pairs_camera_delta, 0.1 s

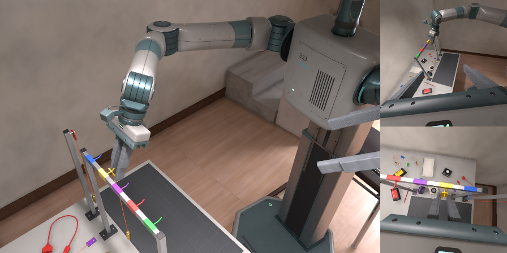R -205 129 904, -30 87 39, -66 -48 57, 19. L 288 35 663, -71 24 67, 43 -60 67, 128. Base. Camera 1089, 0 -76 -65

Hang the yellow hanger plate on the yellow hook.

R: position x=-4 y=+3 z=-3 rotation rx=+0.0 ry=-0.1 rz=+0.1 grip=-19 | L: position x=+0 y=+0 z=+0 rotation rx=-0.1 ry=+0.0 rz=+0.0
